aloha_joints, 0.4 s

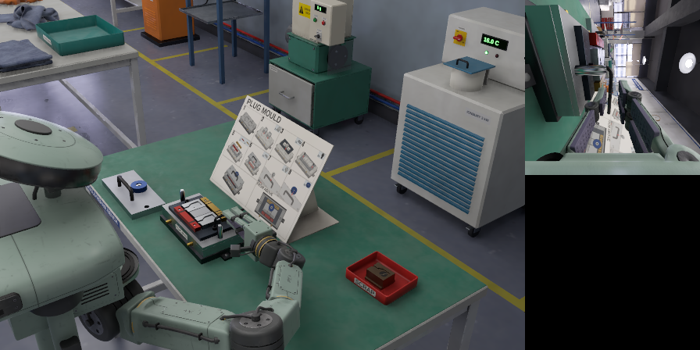R joints 69 103 -102 122 24 43 156, 626 172 96, -1 100 0, 2 0 100, 19. Torso joints 507. Base. Camera -31 -950 984, 48 72 -50, 83 -56 0
[1.210, 1.799, -1.781, 2.132, 0.423, 0.744, 2.720, 0.16, 0.507, 0.000, 0.000, 0.000]

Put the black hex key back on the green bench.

[1.167, 1.798, -1.779, 2.128, 0.429, 0.717, 2.723, 0.16, 0.507, 0.000, 0.000, 0.000]
